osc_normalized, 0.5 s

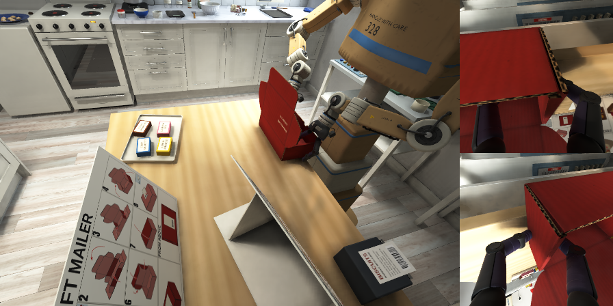R 357 -121 873, 48 36 -80, -1 91 41, 17, tips 0 -14 144, 0 20 147. L 365 112 862, 48 9 -87, 1 99 10, 59, tips 0 38 146, 0 -37 146. Base. Camera 859 628 1465, -25 -67 -70, -96 28 6

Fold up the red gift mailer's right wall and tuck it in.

[-0.001, -0.008, 0.005, 0.071, 0.007, 0.002, 1.00, 0.000, 0.015, -0.007, 0.000, -0.017, -0.012, 0.000, 0.000, 0.000, 0.000, 0.000, 0.000, -0.34, 0.000, 0.000, 0.000, 0.000, 0.000, 0.000, 0.000, 0.000, 0.000]
